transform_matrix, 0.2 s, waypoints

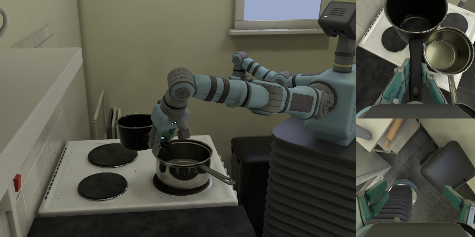R 552 -211 915, 0 0 -100, 0 -100 0, 120. L 291 659 1090, 45 -15 -88, -32 -95 -1, 24. Camera -352 1361 1546, 59 -72 -37, -77 -63 0
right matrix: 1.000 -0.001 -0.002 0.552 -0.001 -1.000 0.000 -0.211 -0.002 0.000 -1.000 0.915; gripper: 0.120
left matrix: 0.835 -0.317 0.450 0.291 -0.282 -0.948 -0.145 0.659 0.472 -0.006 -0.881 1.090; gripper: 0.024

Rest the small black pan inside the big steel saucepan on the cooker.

right matrix: 1.000 0.000 -0.001 0.553 0.000 -1.000 0.000 -0.212 -0.001 0.000 -1.000 0.914
left matrix: 0.796 -0.462 0.391 0.267 -0.419 -0.887 -0.195 0.645 0.437 -0.008 -0.899 1.102; gripper: 0.001
